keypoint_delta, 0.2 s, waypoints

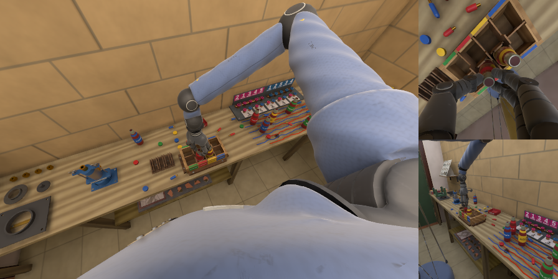R -60 750 410, 3 100 0, 91 -2 -40, 15, tips 0 -21 176, 15 15 178, -15 16 178. Base. Head -15 57. Camera 1724, 0 84 54, 100 0 0

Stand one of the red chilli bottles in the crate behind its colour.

R500500500496500502505500499t500498500i500503500m500503500
